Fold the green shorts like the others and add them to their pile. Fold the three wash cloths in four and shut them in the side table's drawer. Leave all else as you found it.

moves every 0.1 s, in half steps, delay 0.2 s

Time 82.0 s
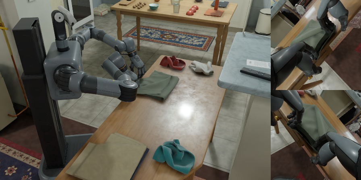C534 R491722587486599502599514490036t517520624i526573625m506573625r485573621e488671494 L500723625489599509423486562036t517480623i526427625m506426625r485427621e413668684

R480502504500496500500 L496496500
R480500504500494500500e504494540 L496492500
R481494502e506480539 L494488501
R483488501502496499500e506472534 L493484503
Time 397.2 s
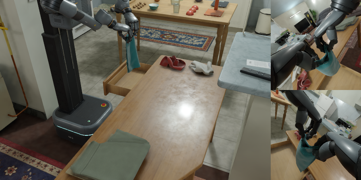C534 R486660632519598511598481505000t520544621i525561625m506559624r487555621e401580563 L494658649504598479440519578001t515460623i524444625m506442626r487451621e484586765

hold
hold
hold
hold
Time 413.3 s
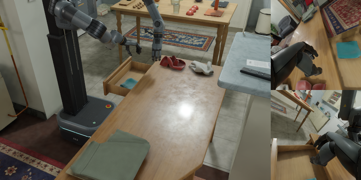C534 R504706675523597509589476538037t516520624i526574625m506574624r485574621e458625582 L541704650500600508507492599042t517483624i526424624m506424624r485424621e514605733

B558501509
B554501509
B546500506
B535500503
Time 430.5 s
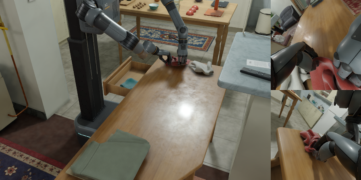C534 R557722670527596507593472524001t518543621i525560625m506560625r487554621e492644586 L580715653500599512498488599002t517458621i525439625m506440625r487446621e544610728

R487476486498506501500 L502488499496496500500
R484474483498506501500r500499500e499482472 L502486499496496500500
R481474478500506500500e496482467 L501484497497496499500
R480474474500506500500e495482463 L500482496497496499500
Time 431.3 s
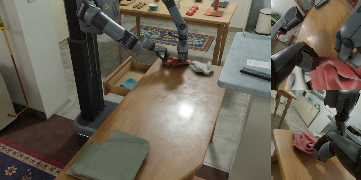C534 R550711661527596504595472517001t518543621i525560625m506560625r487553621e491638576 L580708651499600508493492599002t517458621i525439625m506440625r487446621e543607730

R484474463499506503500 L497482493496494500500
R484476463 L497482493496490500500
R486476463499502503500 L495480493496488500500
R488476462500502504500 L492480492496488500500
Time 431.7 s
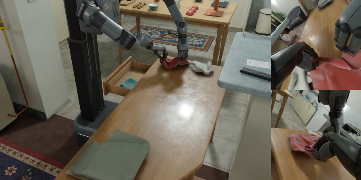C534 R546704652527596503596473513001t518543621i525560625m506560625r487553621e488633566 L579703649499600506487494599002t517458621i525439625m506440625r487446621e542603732

R487474460500502504500t503524488e481466460 L491480489496488500500
R488474457500502504500e478464459 L491480489497486499500
R487476455499502503500e473468459 L493480488497486499500
R486478454499504503500m500488495e472468460 L489480485497488497500
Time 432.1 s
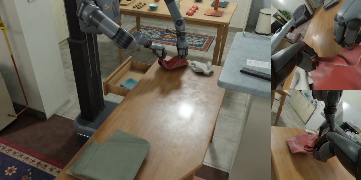C534 R543699644524597503596475512001t518543621i525560625m506560625r487553621e485628560 L577699647499600503479497598002t517458621i525439625m506440625r487446621e542600732

R488476453500504504500i498480492e467466460 L486478484497488497500
R489476450500502504500e463464460 L486478484496488500500
R488476448499502503500 L486478484496488500500
R488476447500502504500 L484478483497488499500
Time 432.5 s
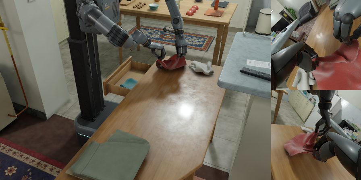C534 R541694633522598502597478510001t518543621i525560625m506560625r487553621e479621551 L575694643501600501470500595002t517458621i525439625m506440625r487446621e542593731

R489476446500502504500 L483476481497488499500
R489476444499502503500 L482476479497488499500m500510495
R491478445499502503500 L483478481496488500500
R492480447499502503500e455458476 L484478483497488499500
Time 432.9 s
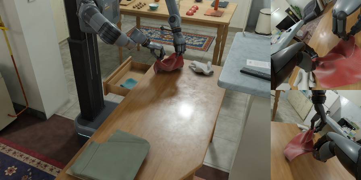C534 R538688619520598502598480508001t518542621i525560625m506559625r487553621e468612541 L571689638501600498460503592002t516458621i525439625m506440625r487446621e541583725

R493484455500502504500e458464479 L487482486497490499500
R496486465e462472484 L490486487497494499500
R497492477499502503500e473486488 L492492492498496501500
Re489490494 L497496497
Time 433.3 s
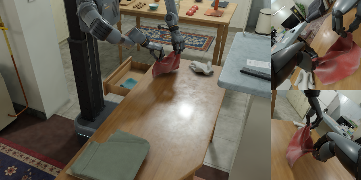C534 R536684610518598502598482507001t518542621i525560625m506559625r487553621e461606538 L568685634502600496454505589002t516458621i525439625m506440625r487446621e541577721

hold
hold
hold
R501500502
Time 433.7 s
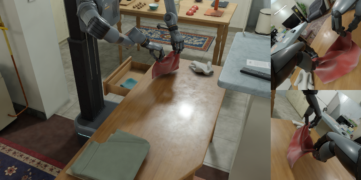C534 R536684608517599501598483506001t518542621i525560625m506559625r487553621e458604537 L567684633502600495453505588002t516458621i525439625m506440625r487446621e540576719

hold
hold
R502500504 L502500504
hold
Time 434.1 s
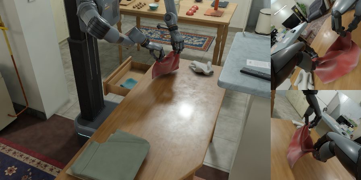C534 R536683608517599501598483506001t518542621i525560625m506559625r487553621e458604537 L567684633502600495453505588002t516458621i525439625m506440625r487446621e540576719

L499500503
hold
hold
hold
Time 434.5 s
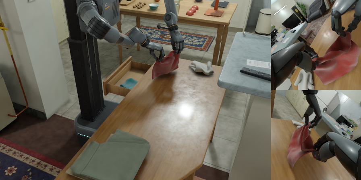C534 R536683608517599501598483506001t518542621i525560625m506559625r487553621e459604537 L567684634502600495453505588002t516458621i525439625m506440625r487446621e540575719

hold
R500498500 L500500500
R500492489 L496494495499498498500
R500486476498498501500 L492486491498494496500
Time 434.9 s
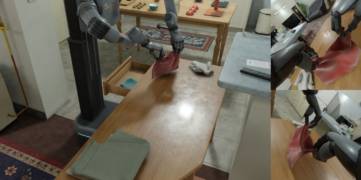C534 R536683608517599501598483506001t518542621i525560625m506559625r487553621e459604537 L567684634502600495453505588002t516458621i525439625m506440625r487446621e540575719

R498478461 L486478484498492496500
R497474453498498501500 L481474478500492496500e487460460
R499468444498498501500 L478470475500490496500e484464463
R500466439496498502500 L475470474500488496500e482464464
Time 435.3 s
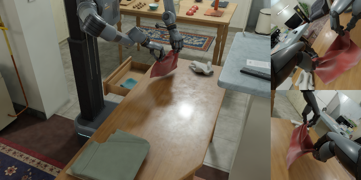C534 R536680602517599500598483508001t518542621i525560625m506559625r487553621e454601536 L565680630504600495450507586002t516458621i525439625m506440625r487446621e539571715

R498466440497498503500 L475470472498488496500
R499468442497498503500 L475470472498488496500
R501470443496498502500 L475472472499488494500e478466455
R499472444496498502500 L474474470499488494500e481474460
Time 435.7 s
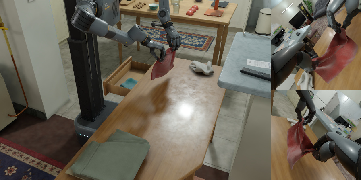C534 R535673588515599499598485510001t518542621i525560625m506559625r487553621e442593534 L560673624507600495443508582002t516458621i525439625m506440625r487446621e535564709

R498476446496498502500 L474476470500488496500e484480463
R499478448496498502500 L472478471498490496500e485484465
R500480450496496502500 L472482471498490495500e487488464
R499482452498496501500 L474484470498486495500e490494463
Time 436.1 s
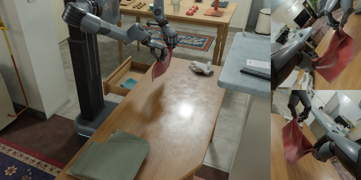C534 R535667576514599496598486512001t518542621i525560625m506559625r487553621e433588535 L554668617511599495436511576001t516458621i525439625m506440625r487446621e531558702

R497484453498490501500 L473486468500484496500e492498462
R497488453498486501500 L471486469501484497500e492500462
R500488454500484500500 L471488469499482498500e491502460
R499486457500484500500 L471488469499482498500e484496454
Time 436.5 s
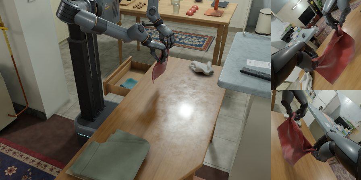C534 R534663565514599496597487518001t518542621i525560625m506559625r487553621e426584536 L548664610514599496429513569001t515458621i525439625m506440625r487446621e530556695

R499486457499484498500 L471488469499482498500e477492447
R499488457499484498500 L471488469499482498500i498521492e471490445
R498490460499482498500 L471490469499482498500e470492446
R497492462498482501500 L469490468499482498500
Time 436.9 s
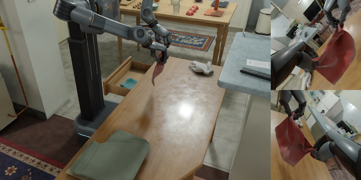C534 R534660555516599498595486529001t518542621i525560625m506559625r487553621e423582537 L542661603516599498420514559001t515458621i525439625m506440625r487446621e527556687

R497492464498482501500 L469492468499482498500t506476488m500511495r500501500
R498490466500482500500 L469492470501482497500
R498492466500484500500 L471494469501482497500t506475488
R499494468500484500500 L469494468499482498500e468508451
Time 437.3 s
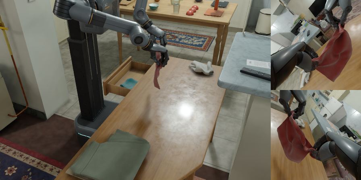C534 R533658546516599500590485541001t519542621i525560625m506559625r487553621e423580538 L535659595517599500413515547001t515458621i525440625m506440625r487446621e521555676

R498498470500484500500 L470496472499484498500i498521491e469508455
R498496475499484498500 L474498474499486498500e473510459
R498498481497488499500 L480500478499488498500m500512495e478512466
R500500489498492501500m500488495 L485500485500492500500
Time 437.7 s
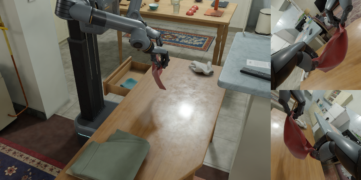C534 R533657539517598502584484552000t519543621i525560625m506559625r487553621e425581537 L529658588518598502408516536001t515458621i525439625m506440625r487447621e515556667

R500500496 L491500495500496500500
Rt502525488r500499500
R501500502 Lr500501499
Ri498479491
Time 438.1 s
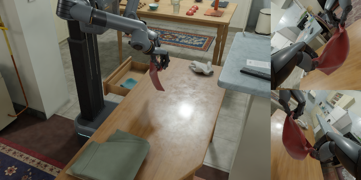C534 R533656537517598502581484556000t519542621i525560625m506558625r487552621e426581537 L526658585518598502406516531001t515458621i525440625m506440625r487447621e512558662

Rm500488494 L501500502
Rt502525487
hold
hold
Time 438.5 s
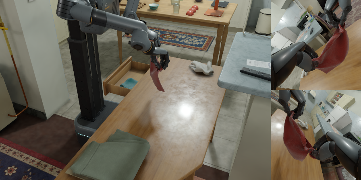C534 R533657537517598502581484556000t519543621i525560625m506559626r487552621e426581537 L526658585518598502406516531001t515458621i525440625m506440625r487448621e512558662

hold
hold
hold
hold
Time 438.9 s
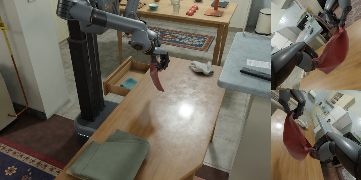C534 R533657537517598502581484556000t519543621i525560625m506559625r487552621e426581537 L526658585518598502406516531001t515458621i525440625m506440625r487448621e512558662

hold
hold
hold
hold
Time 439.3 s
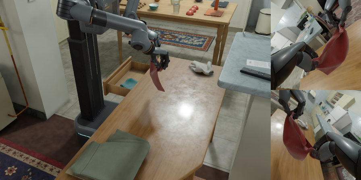C534 R533657537517598502581484556000t519543621i525560625m506559625r487552621e426581537 L526658585518598502406516531001t515458621i525440625m506440625r487448621e512558662

hold
hold
hold
hold
